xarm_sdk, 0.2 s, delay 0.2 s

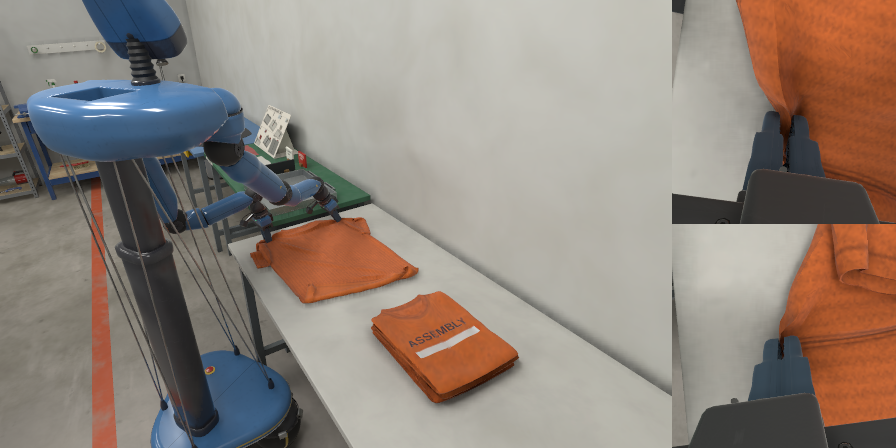R 732 -171 21, 41 -21 -89, -43 -90 1, 3. L 432 6 19, 14 -5 -99, -39 -92 -1, 8. Base. Camera -731 -1113 902, 74 48 -46, 52 -85 -5
right.set_servo_cartesian([732.4, -171.0, 20.8, 179.4, -27.5, -25.3])
right.set_gripper_position(25)
left.set_servo_cartesian([432.5, 5.8, 18.9, -179.5, -8.3, -22.9])
left.set_gripper_position(74)
base.move(0.0, 0.0, 0.0)

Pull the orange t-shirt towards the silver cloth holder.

right.set_servo_cartesian([732.8, -171.2, 23.5, 179.5, -27.4, -25.3])
right.set_gripper_position(359)
left.set_servo_cartesian([433.2, 6.1, 20.8, -179.4, -8.1, -22.9])
left.set_gripper_position(358)
base.move(0.1, 0.2, 0.0)
